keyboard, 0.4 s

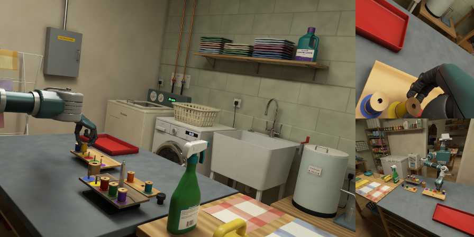R -367 368 1319, 0 100 0, 86 0 51, 22, tips 15 28 124, 24 65 125, 6 65 125, -10 42 57, -22 42 51. Base. Camera 454, 2 15 99, 99 -15 0

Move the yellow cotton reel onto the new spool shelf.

> f10 x15
